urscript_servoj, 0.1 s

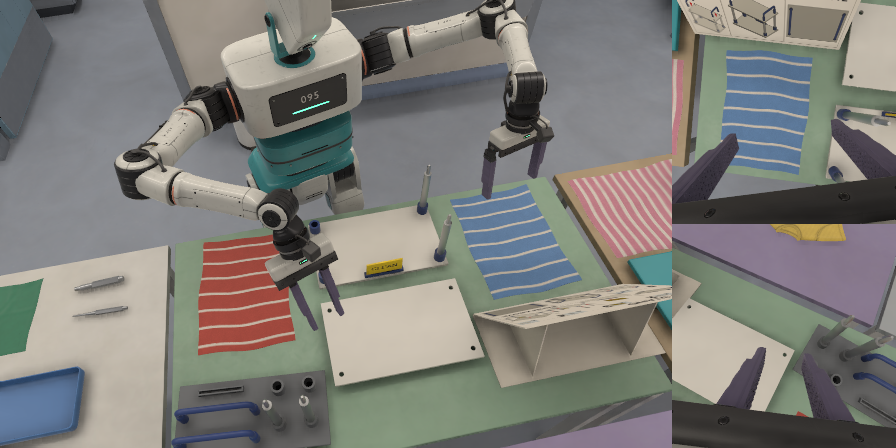R joints 111 38 -104 89 -94 67 -131, 632 -181 261, 50 8 -86, 9 -100 -4, 50. L joints 129 59 -121 93 -76 84 -149, 506 372 258, 17 1 -98, 2 -100 0, 128. Torso joints 386. Base. Camera 1022 -284 1142, -55 20 -81, 41 91 -5
servoj([1.9393, 0.6548, -1.8108, 1.5465, -1.6442, 1.1724, -2.2882]) # right
rq_move(155) # right
servoj([2.2497, 1.0375, -2.1048, 1.6277, -1.3327, 1.4738, -2.6076]) # left
rq_move(0) # left
set_torso([0.386])
set_base([0.000, 0.000, 0.0000])

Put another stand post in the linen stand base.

servoj([1.9150, 0.6233, -1.8185, 1.3590, -1.6289, 1.2067, -2.3473]) # right
set_base([0.000, 0.000, -0.0001])
